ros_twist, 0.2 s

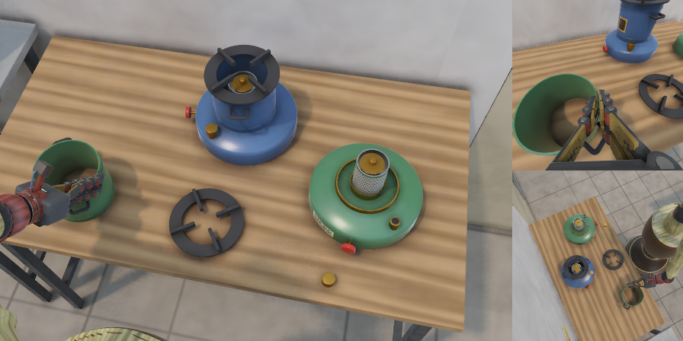R 446 308 116, 74 -11 -66, -14 -99 1, 4. Camera 54 -287 1151, 45 22 -86, 37 -93 -5

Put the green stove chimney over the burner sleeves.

twist: {linear: {x: 0.017, y: -0.027, z: 0.118}, angular: {x: 0.03, y: -0.01, z: 0.04}}
gripper: {position: 0.000}
